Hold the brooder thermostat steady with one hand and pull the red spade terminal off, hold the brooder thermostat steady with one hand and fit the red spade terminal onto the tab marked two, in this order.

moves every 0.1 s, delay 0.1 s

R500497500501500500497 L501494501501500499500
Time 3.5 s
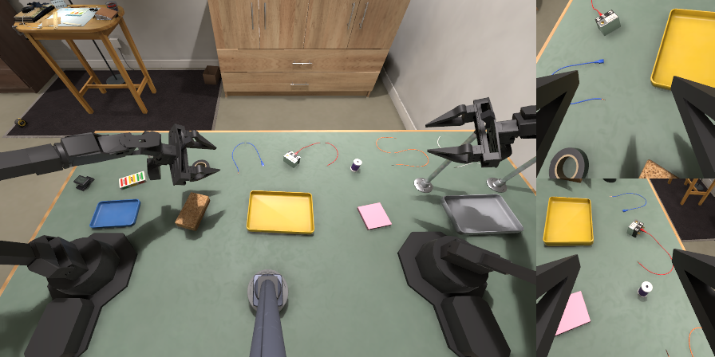C556 R590599343415547524523490597066 L462621347575558532530513405066

R497496500502500498500 L503494501505503501500
R494494499504499496496 L506494502510508503500
R491496501504498493500 L510495503518516508500
R488500505503497491497 L515498505525523512500
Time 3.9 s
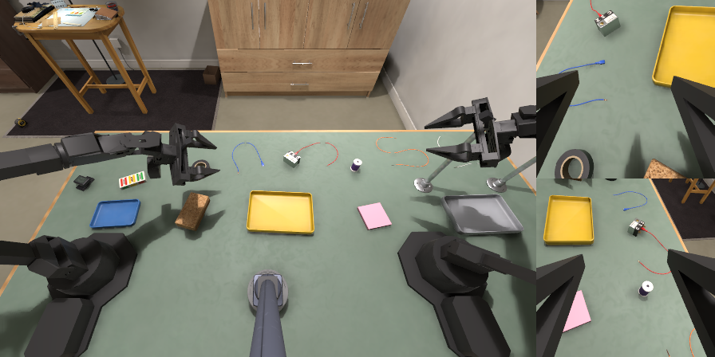C556 R589599343416549524522490597060 L462621347575559532525519405066

R485504509502496489500 L518501507532530517500
R481506512503495487496 L521503509539537520500
R477508514503493486500 L523503510543541522500
R474508517504491486497 L525503510545544522500
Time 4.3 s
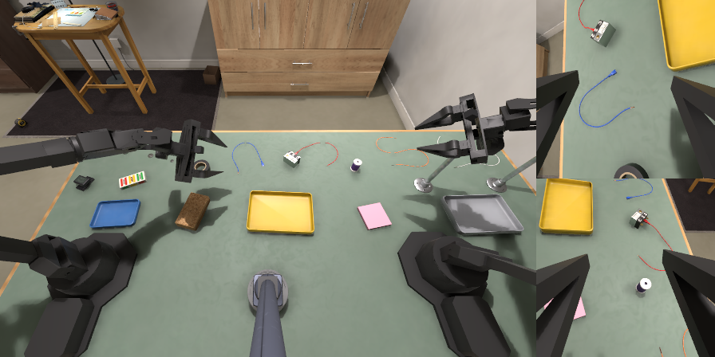C556 R584602345422560520515486598053 L467623350573563528481557420066

R471509519504489487500 L525503510546545522500
R469510522503488487497 L525502511546546522500
R467511523503487488500 L525501511546547521500
R466512524502486490496 L526500511545547521500
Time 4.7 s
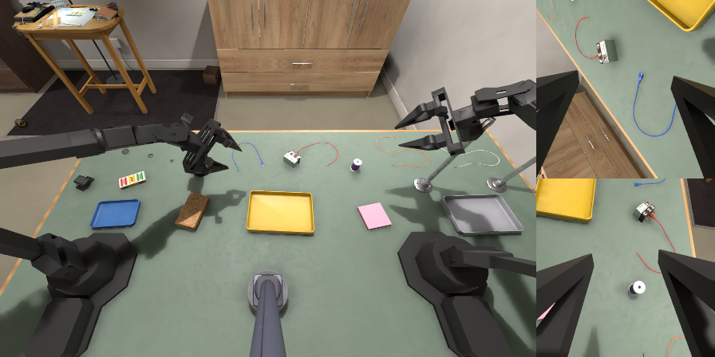C556 R575606351430570513501483599047 L474625353569568525436573477066

R465513524501485491500 L526500511545548520500
R466515524500485492497 L525500512545548520500
R466516524500485493500 L525500512544549520500
R467517523499485494497 L525500512544549520500
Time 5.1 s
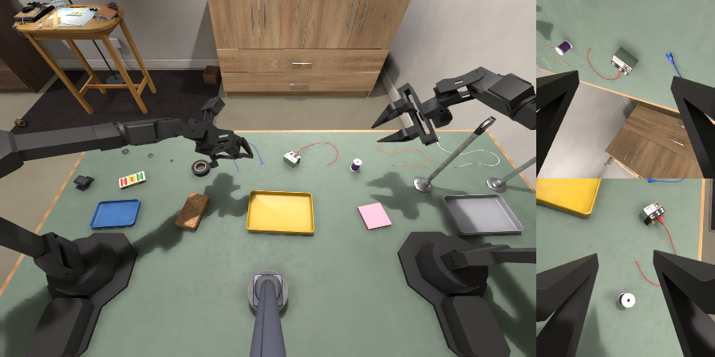C556 R565611358435576501484485598040 L481627356565572523428550548066

R467517523499485494500 L525500512543549520500
R467518522498485495496 L525500512543550519500
R467519521498485495500 L525500512542550519500
R468519521498485495497 L524501512542550520500
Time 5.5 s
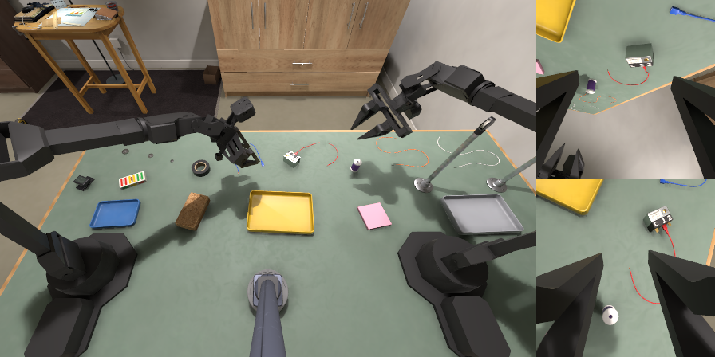C556 R557617364440580491470488595033 L487629359561576522457509590066

R468519521498485495500 L524502512541550520500
R468520522499485495496 L524503512541551521500
R468520522500486495500 L524503512540552521500
R468520521500486496497 L524504512539552522500
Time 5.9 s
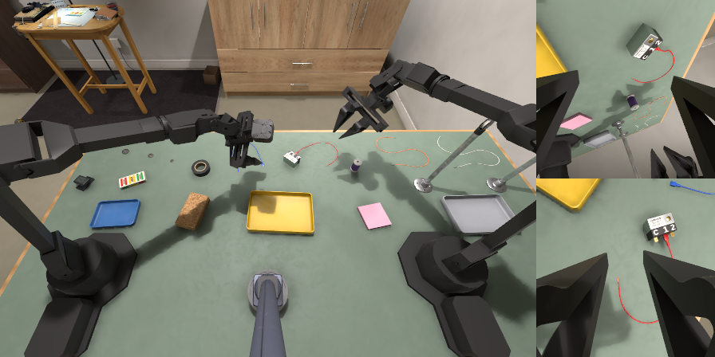C556 R547625371448583479454494589026 L495632363555580524522458588066

R469520521501487496500 L524505512539552522500
R470520520501487496497 L525506513538552522500
R471520520502488496500 L525508513537552523500
R472520519503488496496 L525509513536552524500
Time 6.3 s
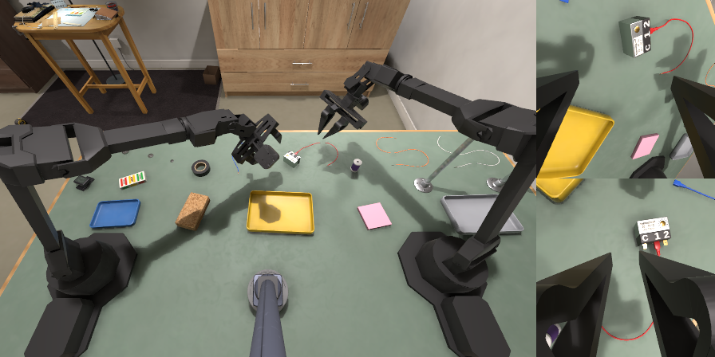C556 R538632377456585472443497582020 L501636367549583527574444537066

R473521519503489496500 L525510513535552524500
R474522519504490496500 L525511513534552525500
R476522517504491496500 L523512512532549524500
R478520515504492497500 L521512511528545522500
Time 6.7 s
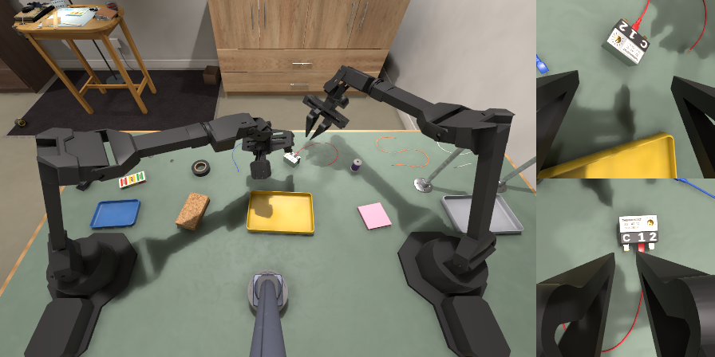C556 R531641383464588470434498575016 L508642370542585532589467469066

R481517512503493497500 L518509510524538519500
R485513510503494498500 L515506508519530515500
R489508507 L512502506514522511500
R492503505503497500500 L510499505510514507500
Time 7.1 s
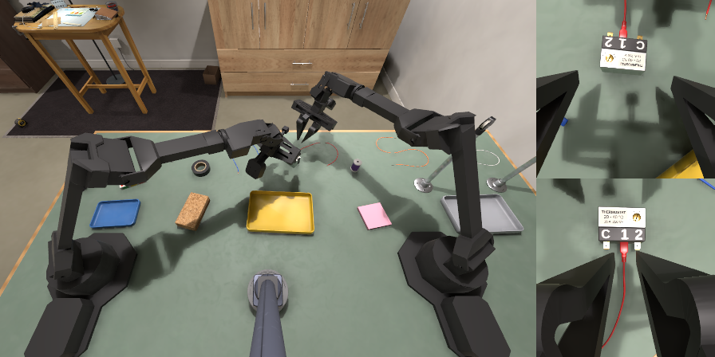C556 R526647386469590470430499571016 L512648373538586535575495434066

R494499504502498500500 L507495503506509503500
hold
hold
hold
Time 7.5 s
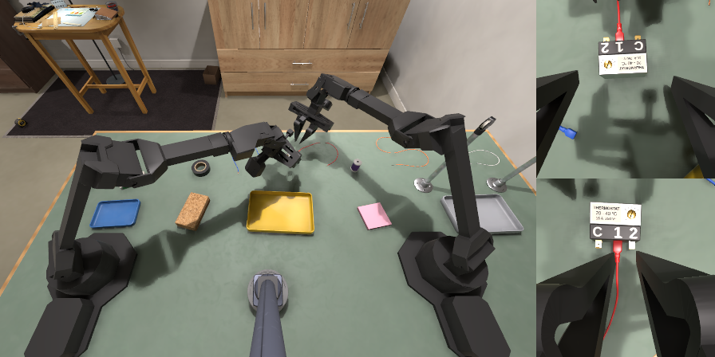C556 R525649387470590470429500570016 L512649373537586536570500428066

R498493501 L505491502501500498500
R500496500499502500500 L506495507500498497500
R502500499497505500500 L508501511498495496500
R503506497495507499500 L509507514497493496500
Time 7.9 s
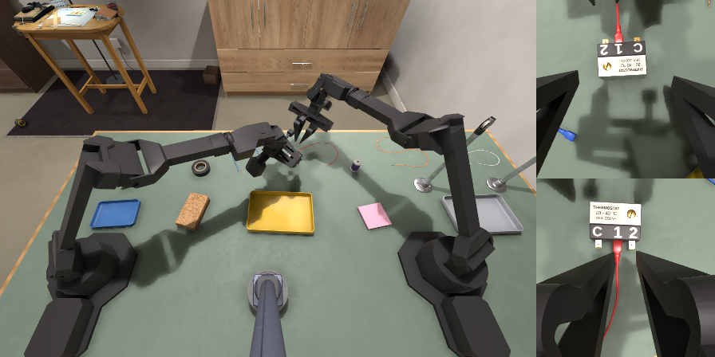C556 R525649387470590469430501571016 L514650374537586536570499429066

R505513496494507499500 L509512516496493496500
R504515497495506499500 L509513514497495496500
R503515498 L508514512498496496500
R502512499498503500500 L505514508499497497500
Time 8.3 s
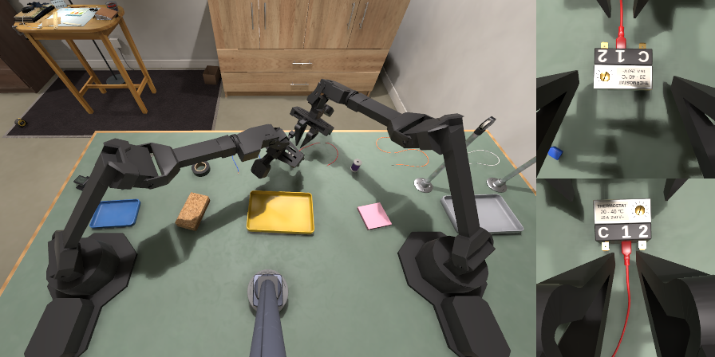C556 R527654385470589466434507575016 L515657377536587534575495434066

R501510500 L503513506
R500506501 L502508504500499498500
R500504501 L501504503
hold
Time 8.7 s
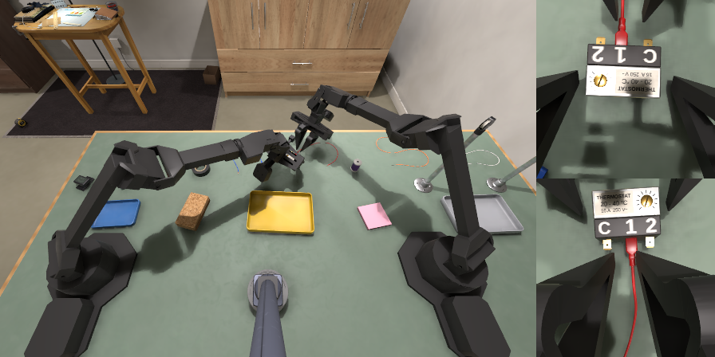C556 R527658385470589465435508576016 L516662378537587534575493435066

L501498502
hold
L501495502501499499460
L501494502501499499460
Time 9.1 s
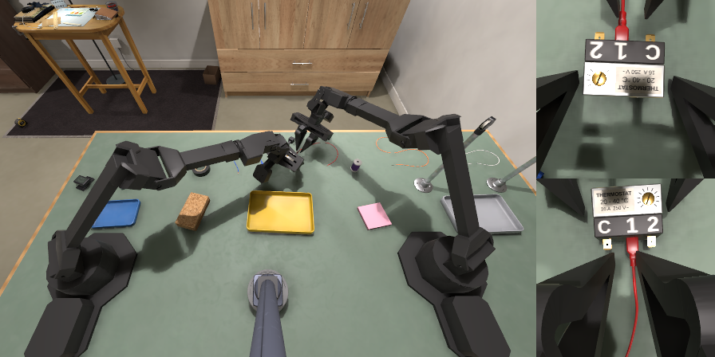C556 R527658385470589465435508576016 L516663378536587533575493435066

L501493502501500499460
hold
hold
L502493502501500498460
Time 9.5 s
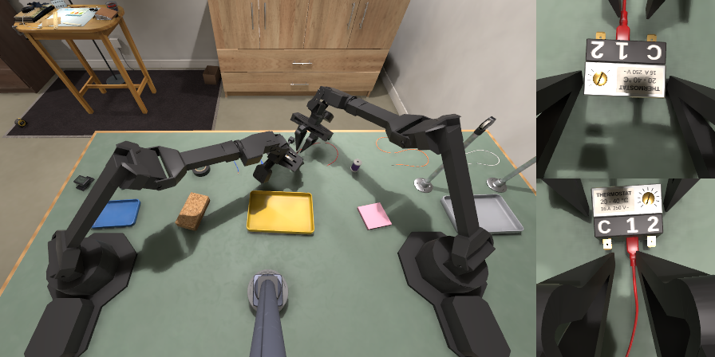C556 R527658385470589465435508576016 L516663378536587533576494435056

L502493502501500498460
L502493502501500498490
L501493502501500499490
L501493502501500499490
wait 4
R496498502501500502500 L500499501500500500500
R494500502501499502500 L499504500499499501500
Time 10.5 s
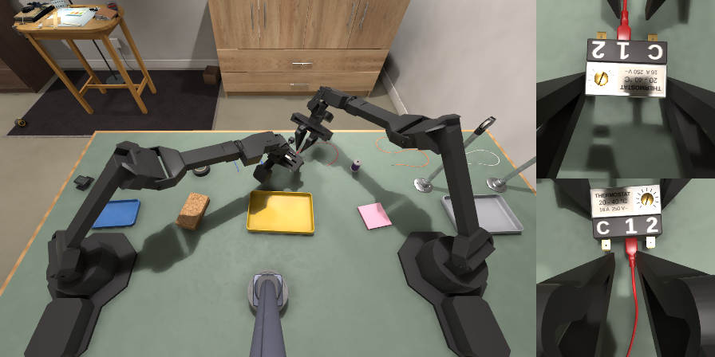C556 R527658385470589465435508576016 L516663378537587534575493435049

R493505501 L497510499499499502500
R493507499501499501500 L495515498498499503500
R492505498
R493504497 L495516498
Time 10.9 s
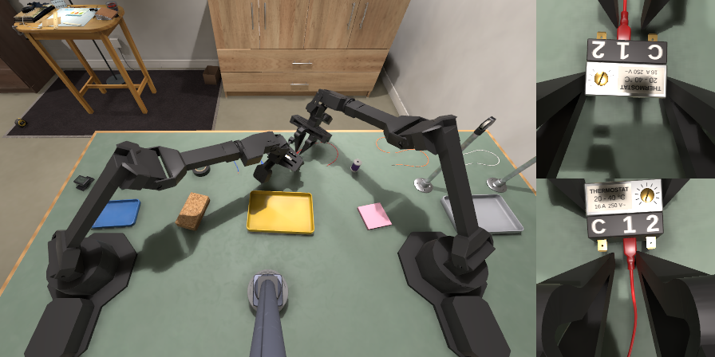C556 R526661385470588465435508576016 L516663378536587534576494435049

hold
hold
hold
hold
R497497500500500501485
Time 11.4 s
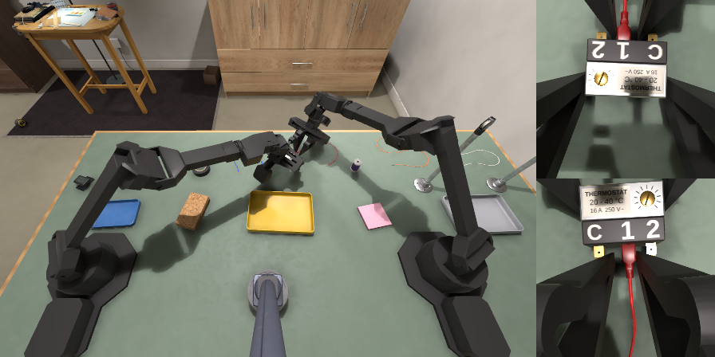C556 R526663384470588464435508575016 L516663378536587534576494435049

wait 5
R506494509502501501500 L491527495496499505500
R514492517504503500500 L488536491494500507500
R521492523505503500500 L487540488494500508500
R527493528506502500500 L486542486493500509500
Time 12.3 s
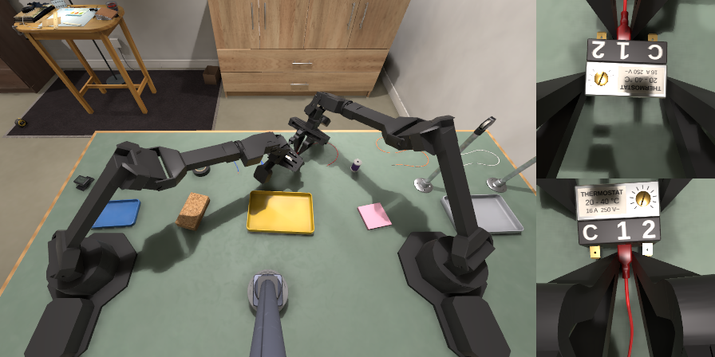C556 R525663384469588464435508575009 L516663378536587534575494435049

R531493532506503499500 L486543484
R535493534506506499500 L486544483
R537493535505509497500 L486544483492500510500
R538493536505510497500 L486545482
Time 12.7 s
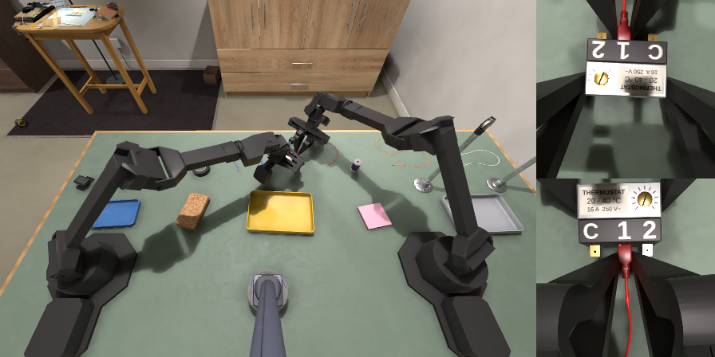C556 R525663385470588464433507574009 L516663378537587534576494435049

R539493537505512496500
R539493537505512496500
R540493537505510497500
R540493538506507498500
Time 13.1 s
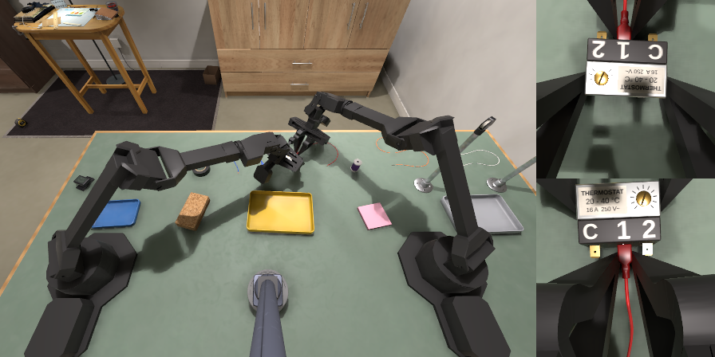C556 R525663385470588464435508575009 L516663378537587534576493435049

R540493538507506499500
hold
hold
R539494537506508498500 L485545482
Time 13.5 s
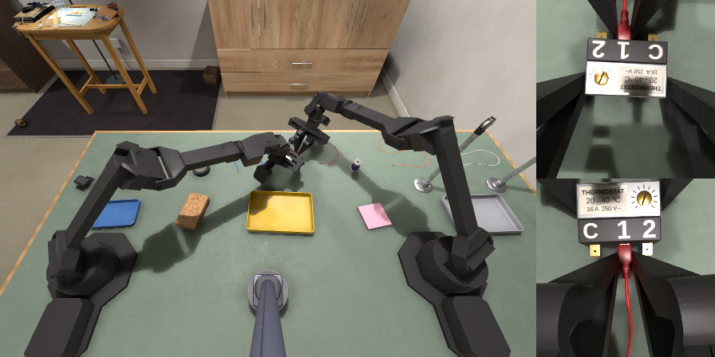C556 R525663385470588464433507574009 L516663378537587534576493435049

R538494537 L485546481
R538494537506507498500
hold
R538494537506508497500
R539494537505510497500
R539494537505511496500 L485546481492501511500
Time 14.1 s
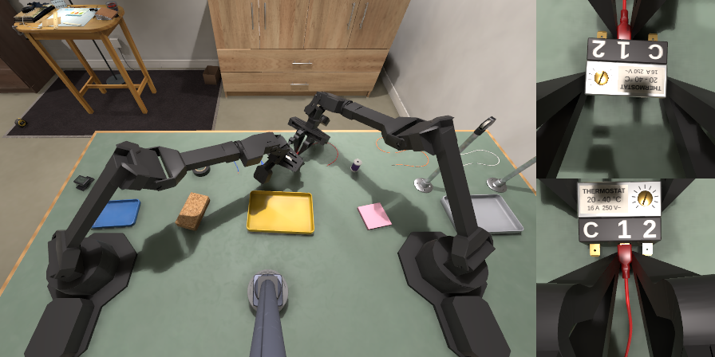C556 R525663385470588464432506573009 L516663378537587534576493435049

hold
R538494537505510497500
hold
hold
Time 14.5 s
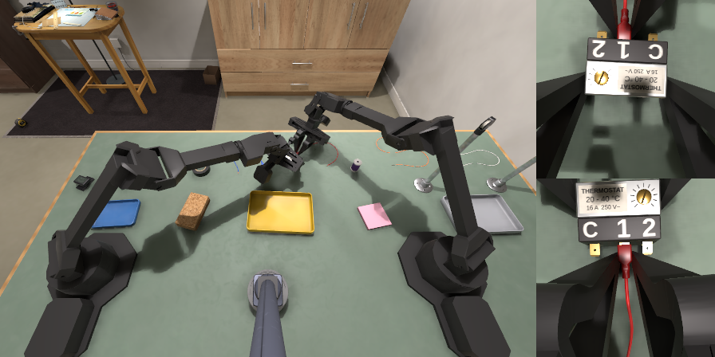C556 R525663385470588464434508575009 L516663378536587534576493435049

R539494538505511497500
R540494538505512496500 L485547480
R540494538504513496500
R540494539504513496500
R540494539505510497500
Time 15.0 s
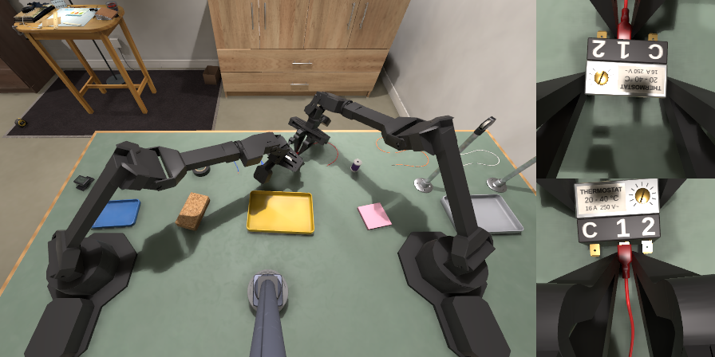C556 R525663385470588464436510576009 L516663378536587534576493435049

R541494539507507498500
R541494539507506499500
hold
hold
